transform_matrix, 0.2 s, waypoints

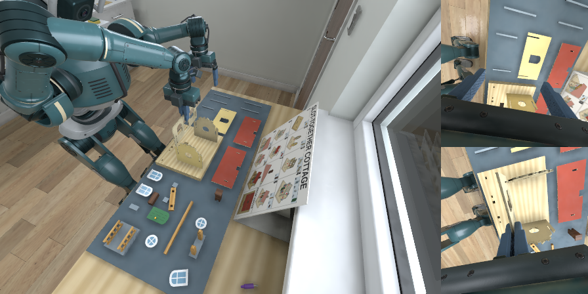R 409 3 199, 2 1 -100, 100 0 2, 3. L 379 237 207, 15 0 -99, 99 -4 15, 100. Base. Camera 707 -468 679, -20 62 -76, 93 37 5
right matrix: 0.000 1.000 0.016 0.409 1.000 0.000 0.012 0.003 0.012 0.016 -1.000 0.199; gripper: 0.003
left matrix: 0.040 0.989 0.145 0.379 0.999 -0.040 -0.005 0.237 0.001 0.145 -0.989 0.207; gripper: 0.100
base: 0.000 0.000 0.000

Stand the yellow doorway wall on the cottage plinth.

right matrix: 0.006 1.000 0.011 0.410 1.000 -0.006 0.013 0.005 0.013 0.010 -1.000 0.160; gripper: 0.000
left matrix: 0.052 0.987 0.154 0.379 0.999 -0.051 -0.006 0.237 0.002 0.154 -0.988 0.207
